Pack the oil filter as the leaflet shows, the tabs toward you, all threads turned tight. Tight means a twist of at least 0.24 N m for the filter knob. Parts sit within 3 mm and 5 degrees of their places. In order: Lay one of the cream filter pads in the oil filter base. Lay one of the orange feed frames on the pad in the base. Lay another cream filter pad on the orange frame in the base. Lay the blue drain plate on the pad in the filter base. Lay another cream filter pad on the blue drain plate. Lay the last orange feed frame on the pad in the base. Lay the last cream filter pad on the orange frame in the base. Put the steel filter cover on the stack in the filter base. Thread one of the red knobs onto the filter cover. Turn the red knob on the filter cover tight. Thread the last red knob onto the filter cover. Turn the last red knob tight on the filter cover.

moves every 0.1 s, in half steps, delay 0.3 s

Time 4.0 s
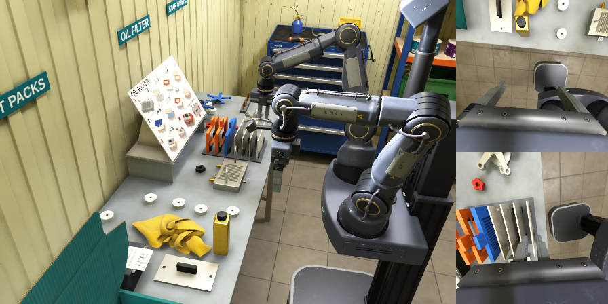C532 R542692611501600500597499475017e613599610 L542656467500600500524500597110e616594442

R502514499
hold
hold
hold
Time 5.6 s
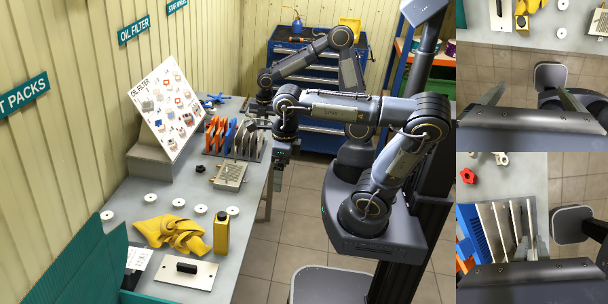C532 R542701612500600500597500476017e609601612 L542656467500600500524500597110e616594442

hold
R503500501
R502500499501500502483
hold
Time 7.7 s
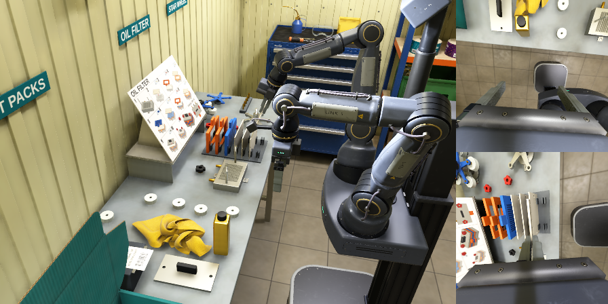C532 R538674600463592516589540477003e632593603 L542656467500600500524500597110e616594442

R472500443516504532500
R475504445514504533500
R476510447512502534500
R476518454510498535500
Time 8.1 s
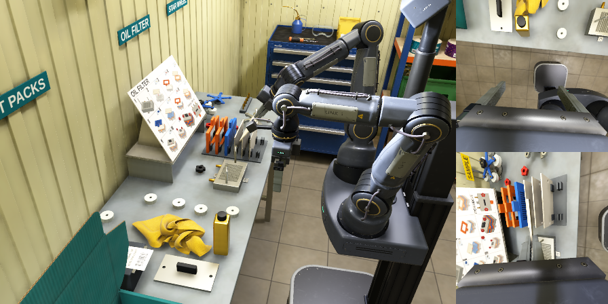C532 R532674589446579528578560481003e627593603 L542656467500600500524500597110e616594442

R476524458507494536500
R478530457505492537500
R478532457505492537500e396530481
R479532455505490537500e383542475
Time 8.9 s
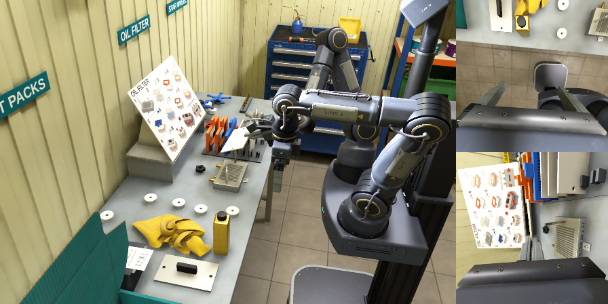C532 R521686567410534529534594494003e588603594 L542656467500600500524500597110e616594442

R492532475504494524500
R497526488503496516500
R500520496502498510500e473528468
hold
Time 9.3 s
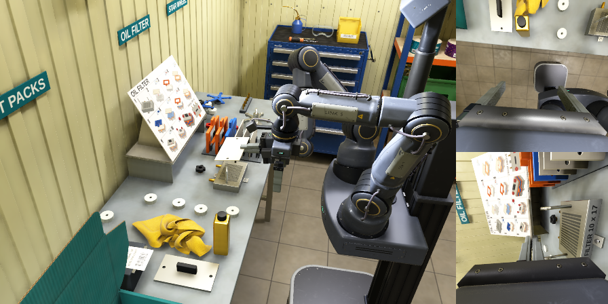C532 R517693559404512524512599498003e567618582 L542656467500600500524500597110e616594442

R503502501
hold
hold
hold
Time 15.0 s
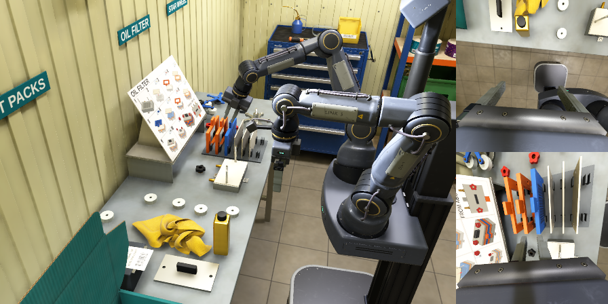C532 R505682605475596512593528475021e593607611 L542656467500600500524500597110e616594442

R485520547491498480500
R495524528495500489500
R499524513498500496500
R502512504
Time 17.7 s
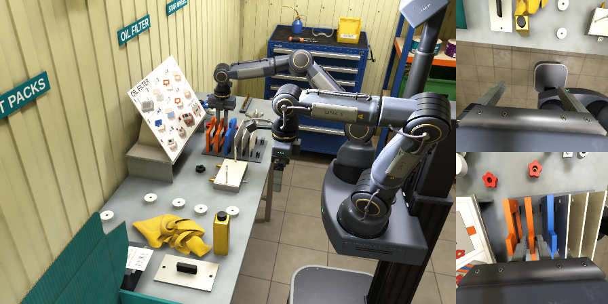C532 R499698622500600500597500476016e576626617 L542656467500600500524500597110e616594441

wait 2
R502478499
R502456499
R504432498502500504500
R507412495502500510500
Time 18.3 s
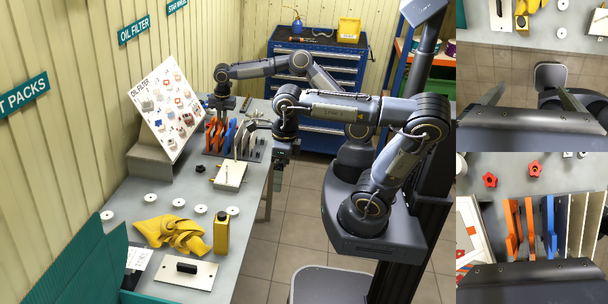C532 R499696622500600500597500476010e577625617 L542656467500600500524500597110e616594441

R511404489506500519500
R514410481510500528500
R515428468512502534500
R517456454514502533500
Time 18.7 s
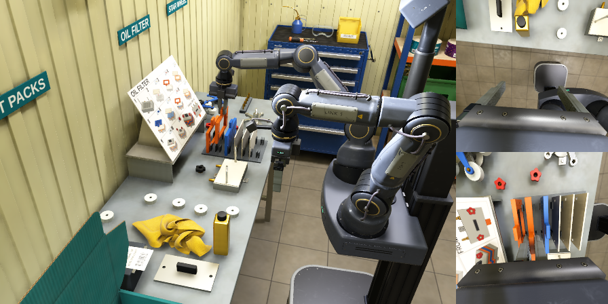C532 R500677620489599504596511476010e583617615 L542656467500600500524500597110e616594441

R516480441516504532500
R515496433516504532500
R515502428518504532500
R517502428518504532500
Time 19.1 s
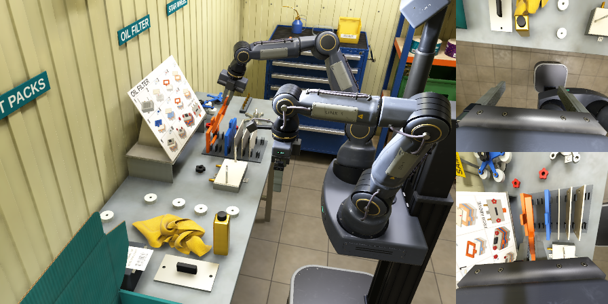C532 R503669611467594514591535476010e600604611 L542656467500600500524500597110e616594442

R518502429516506532500
R520504429517504534500
R520508433514502533500
R521516437512500534500
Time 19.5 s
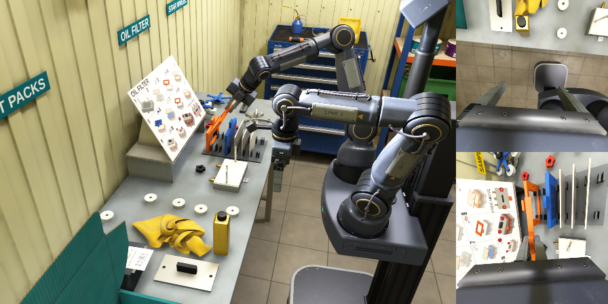C532 R506670595446580527578559480010e608597604 L542656467500600500524500597110e616594442

R522524443510498535500e482498484
R523530447507494536500e469504487
R523534447505492537500e454510483
R521534448505492537500
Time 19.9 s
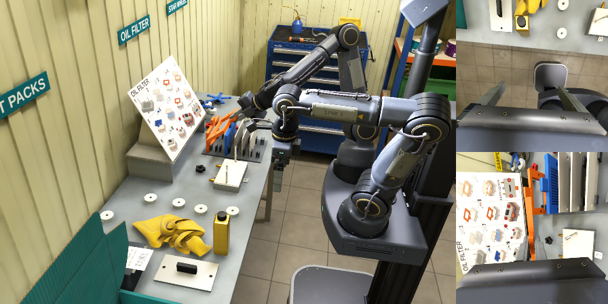C532 R511674582428561534560579487010e608595598 L542656467500600500524500597110e616594442

R523536447505492537500
R525534446505490537500
R526534448505490537500
R525532451504492535500
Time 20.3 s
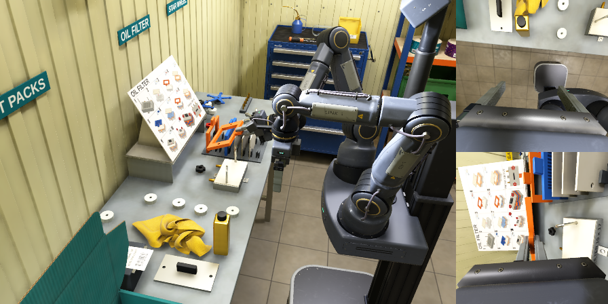C532 R516682570412537531537593493010e594599593 L542656467500600500524500597110e616594442

R522534458504494531500
R518534471505496526500e425568421
R511528485503498518500e452550433
R507520495502498510500e475532456
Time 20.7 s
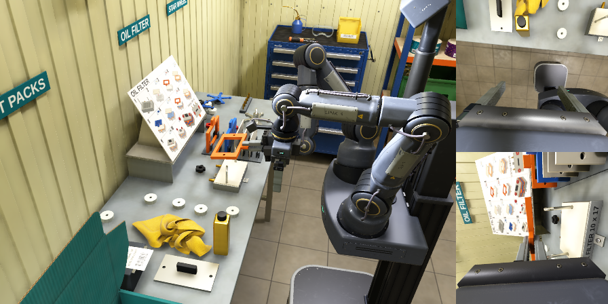C532 R521690559404513525513599498010e572612579 L542656467500600500524500597110e616594442

R503510501e491514480
hold
hold
hold
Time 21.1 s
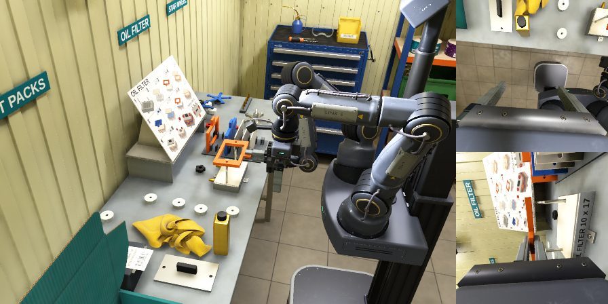C532 R522695557403504524504600500010e565620568 L542656467500600500524500597110e616594442

hold
hold
R502498506
hold
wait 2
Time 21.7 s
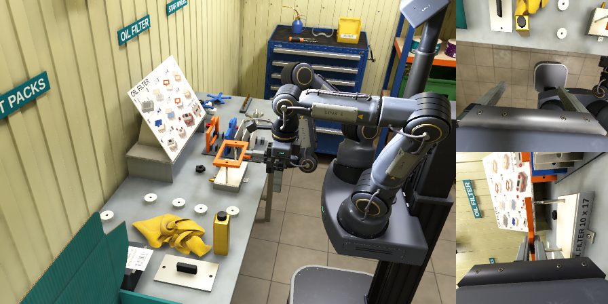C532 R522695557403504524504600500010e566620568 L542656467500600500524500597110e616594442

R502500499499502503500
Re501502482
R504502498499500503500e503498475
R504504498e501502478
R503512501e497506477
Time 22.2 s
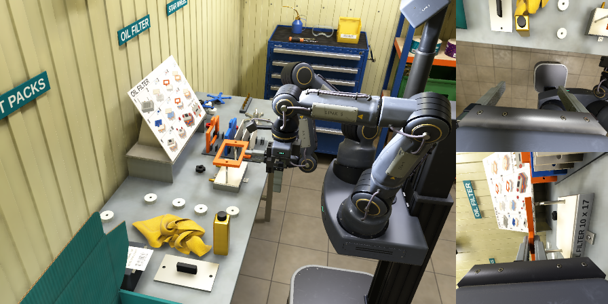C532 R522695557403503525503600499010e565620567 L542656467500600500524500597110e616594442

R503520501499500498500e495512474
R503532501498500496500e491520467
R503544501498500496500e487528458
R503548501498500494500e490530454
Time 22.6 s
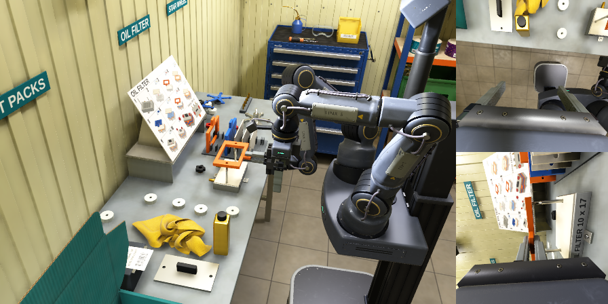C532 R522698557403503525503600499010e565621561 L542656467500600500524500597110e616594442

R503544501498502494500e495528457
R503532501e497520462
R503520501501500497500e500512474
hold
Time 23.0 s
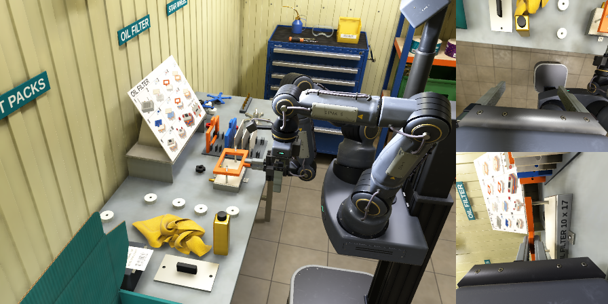C532 R522707557403507525507600498010e563628552 L542656467500600500524500597110e616594442

hold
hold
hold
hold
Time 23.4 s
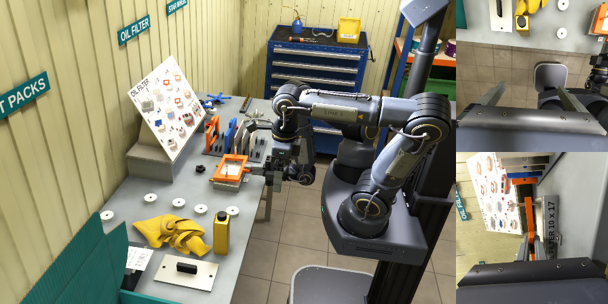C532 R522711557403509525509600498010e563629549 L542656467500600500524500597110e616594442

hold
hold
R503500501498500501510
R503500501498500501506
R503498501
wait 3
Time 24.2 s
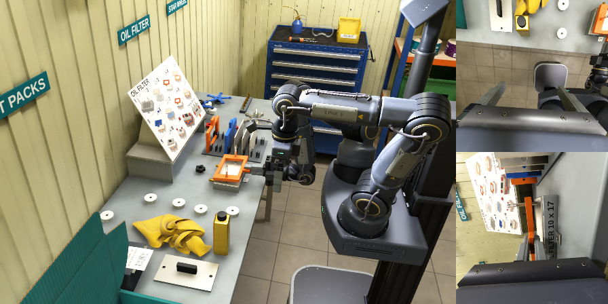C532 R522711557403509524508600497012e563629549 L542656467500600500524500597110e616594442

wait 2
R516498497e510500476
R530498494500500500500e518498455
R540494492501502497500e519492464
R541486494499504492500
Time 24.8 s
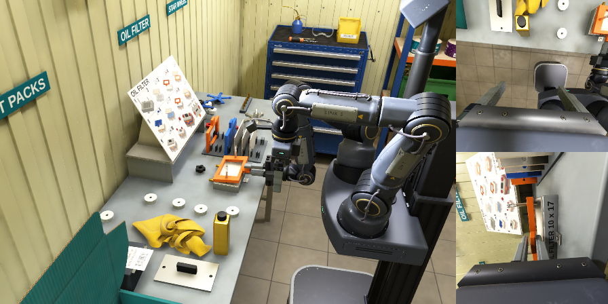C532 R523711557403509525508600497016e564629547 L542656467500600500524500597110e616594442

R531468502497506482500
R519454509497510471500
R514450513495512467500
R513448514494510466500
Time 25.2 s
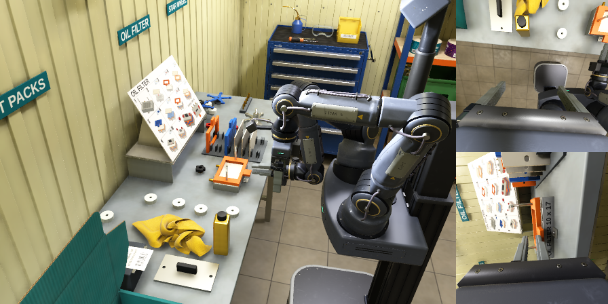C532 R531706556406519528519598496016e570622545 L542656466500600500524499597110e616594442

R509452522494508466500
R507456532492506466500
R503460542492504464500
R499464550492502464500
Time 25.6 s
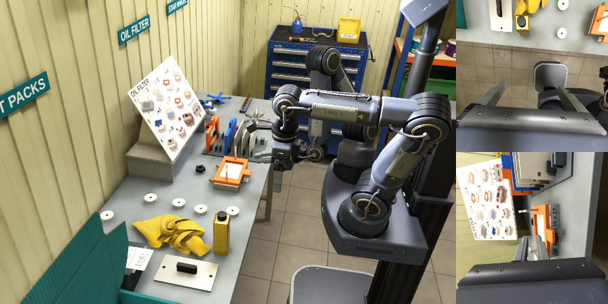C532 R533697559415541533540591491016e589600566 L542656467500600500524499597110e616594442

R497466555492500464500
R496466558492500464500
R498466557492500464500
R500470556490498465500
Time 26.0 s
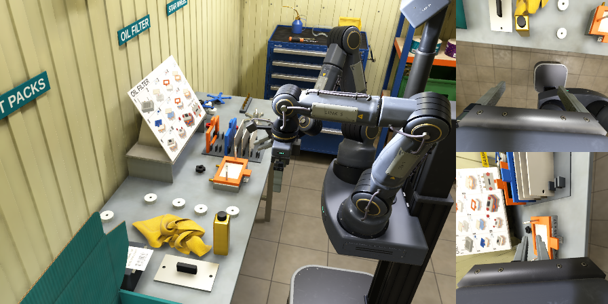C532 R533689569430564531563576484016e610592588 L542656467500600500524499597110e616594442

R501480558490498465500
R503492559491498467500
R506506560486498467500
R507516564483496466500
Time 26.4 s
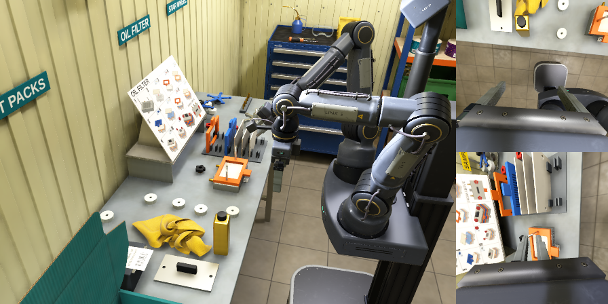C532 R532683582449582525580556479016e621592597 L542656467500600500524500597110e616594442

R507522564484496468500
R508524566484496468500
R508526566484498468500
R507526564485498469500
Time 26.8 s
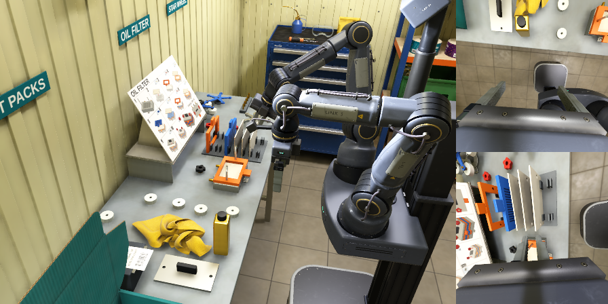C532 R533686598474596513593528475016e618593600 L542656467500600500524500597110e616594442

R506530556488498472500
R505532543491498480500
R506530526495498489500
R505526511498500494500
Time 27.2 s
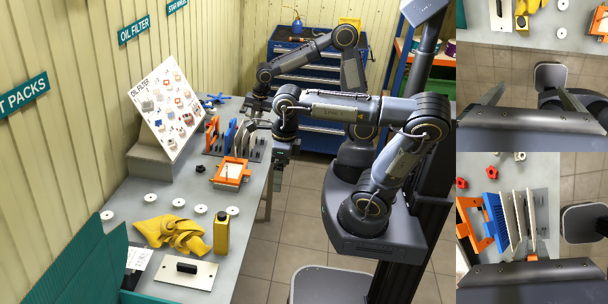C532 R534692610494600503597506475016e607598605 L542656467500600500524500597110e616594442

R503516501499500498500
hold
R502498499
hold
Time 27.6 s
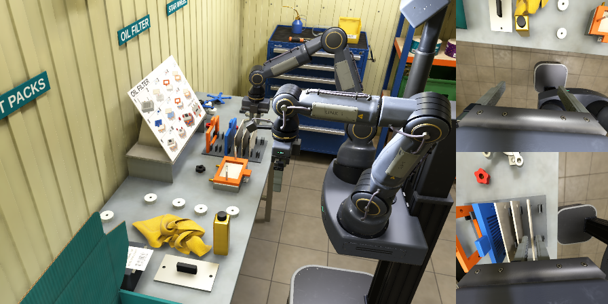C532 R534698614500600500597500475016e602600606 L542656467500600500524500597110e616594442

hold
hold
hold
R501500497
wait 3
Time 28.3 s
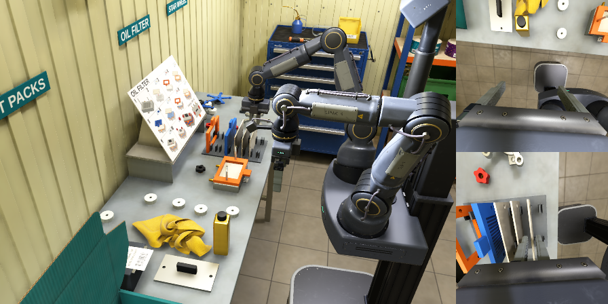C532 R534698613500600500597500475016e602600606 L542656467500600500524500597110e616594442

R503506501
R501514502
R501522502
R502522504
R503518503
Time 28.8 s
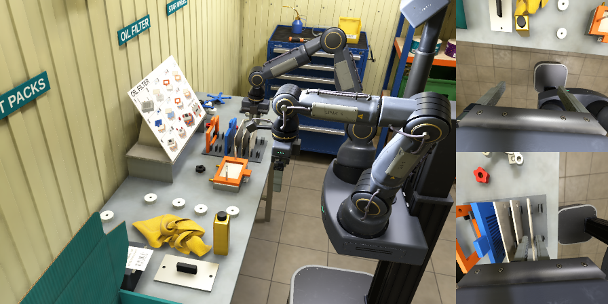C532 R534699613500600500597500475016e601601607 L542656467500600500524500597110e616594442

R503510501
R502504499
hold
hold
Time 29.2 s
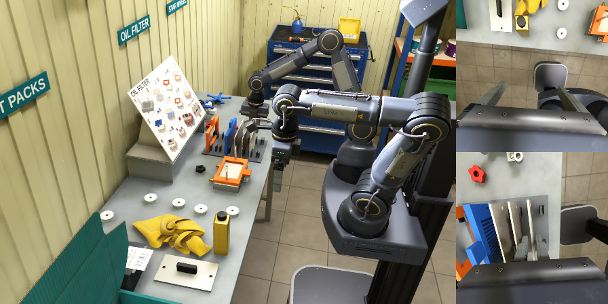C532 R534703614500600500597500475016e599602607 L542656467500600500524500597110e616594442

R502498499500500500484
hold
hold
hold
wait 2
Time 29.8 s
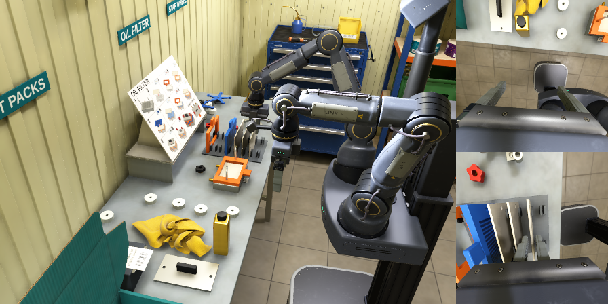C532 R534704614500600500597500475015e599602607 L542656467500600500524500597110e616594442

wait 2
R502480499
R502460499
R504436498502498504500
R503416497504498509500
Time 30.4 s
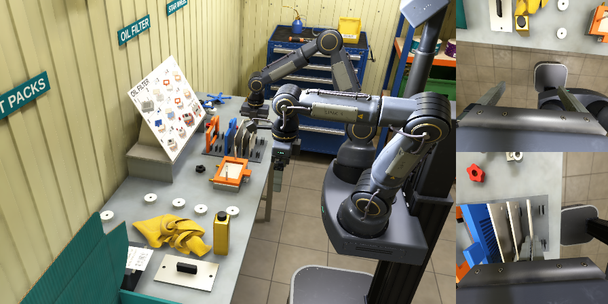C532 R534703614500600500597500475003e600602607 L542656467500600500524500597110e616594442

R505402491506500519500
R506404484507500527500
R502426473511500532500
R493450464514502533500
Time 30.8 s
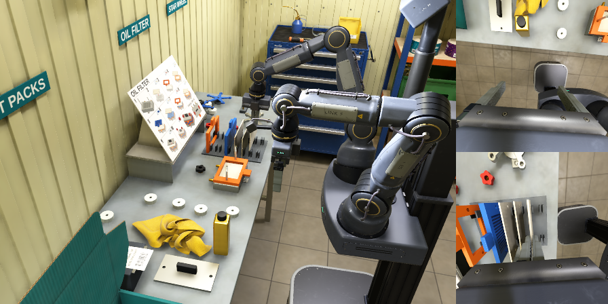C532 R534688613495600502597506476003e611597605 L542656467500600500524500597110e616594442

R486476452516504532500
R480492443516504532500
R480498441516504532500
R479498439518504532500
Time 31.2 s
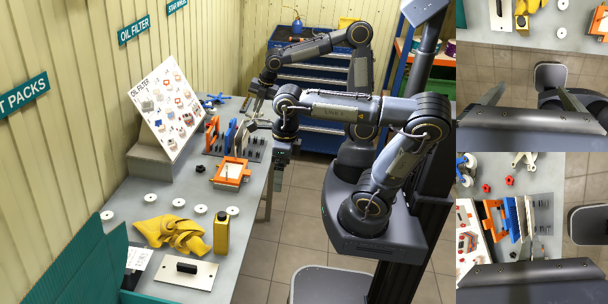C532 R533674607471595511592531477003e625593602 L542656467500600500524500597110e616594442

R482498441518506532500
R482500441517504534500
R483504444514502533500
R481510445512502534500
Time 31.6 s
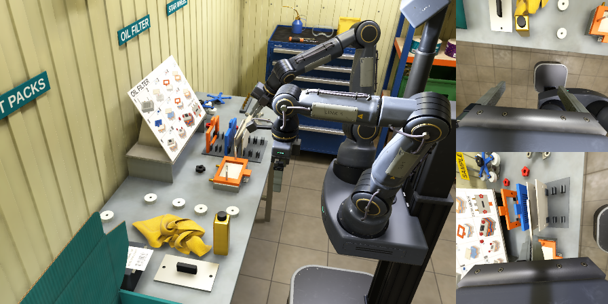C532 R528674592448581526579558480003e626592600 L542656467500600500524500597110e616594442

R483518449508498536500
R485526454507494536500
R486530456505492537500
R485532454505492537500
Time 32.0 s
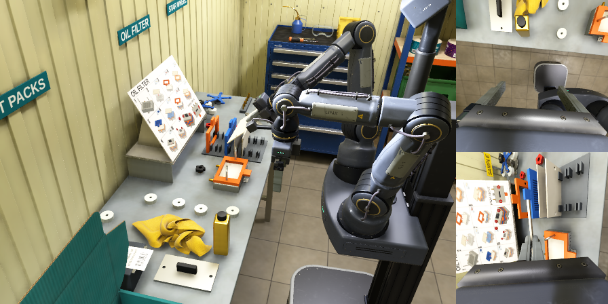C532 R524675581431565533564575486003e617592595 L542656467500600500524500597110e616594442

R487530453505492537500
R488532451505490537500
R489530453504490535500
R490532454504490535500
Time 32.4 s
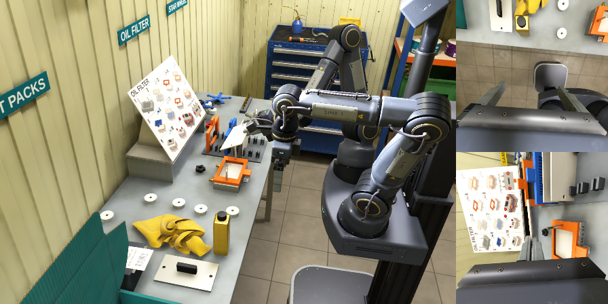C532 R521684570413539530539592493003e599596586 L542656467500600500524500597110e616594442

R492532464502492532500
R495530474502496525500
R500526485503498516500
R503520497502498510500
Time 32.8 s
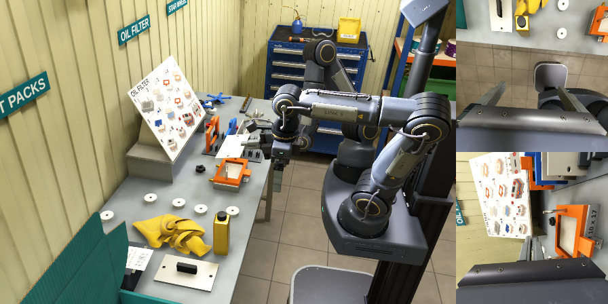C532 R518690561405518525518598498003e576608572 L542656467500600500524500597110e616594442

R503512503
hold
R501498502
hold
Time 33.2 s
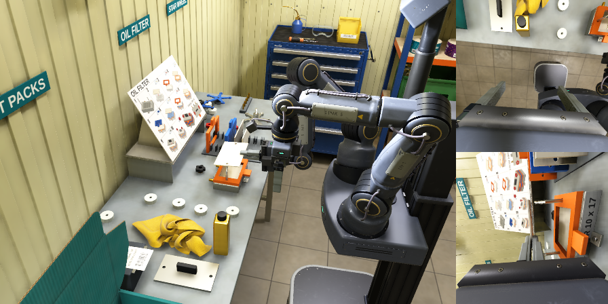C532 R518696558403507523507600499003e568617566 L542656467500600500524500597110e616594442

hold
hold
hold
R502498504
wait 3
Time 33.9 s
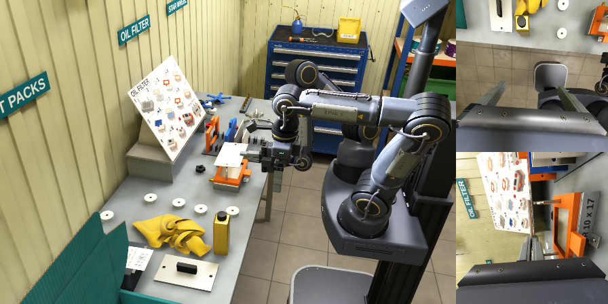C532 R518696558403507523507600499003e568617566 L542656467500600500524500597110e616594442

R503500501500502500500
R503502503
R503506503500502500500
R501512502
R501522502498500494500
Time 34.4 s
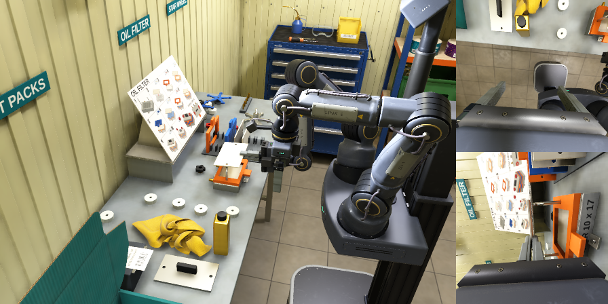C532 R518696559403507524507600499003e568617566 L542656467500600500524500597110e616594442

R503532501495500489500
R503540501496500484500
R501542502495500483500
R501532502496500486500
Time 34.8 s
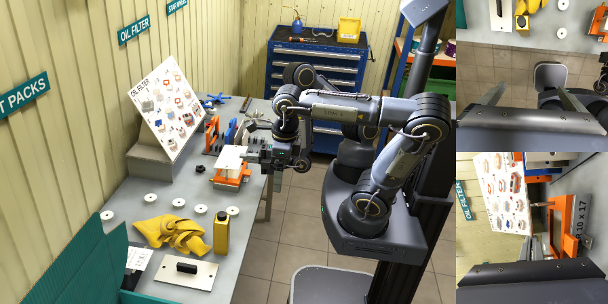C532 R518701559404511524511599498003e566620565 L542656467500600500524500597110e616594442

R503522501498500490500
R503510501
hold
hold
